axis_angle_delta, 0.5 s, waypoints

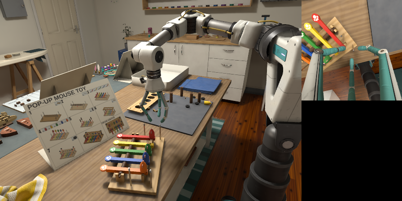R 486 -77 139, -4 -1 -100, -89 -45 4, 47, tips 0 -30 199, 26 15 199, -26 15 199. Base. Camera 313 690 612, 23 -87 -44, -97 -23 -4

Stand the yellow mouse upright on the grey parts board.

position: -7.5 -13.0 -1.4; rotation: 0.00 -0.07 1.00 36.0; gripper: 4.8; thumb: 0.0 0.0 0.0; index: 0.0 0.0 0.0; middle: 0.0 0.0 0.0
base: 0.0 0.0 0.1
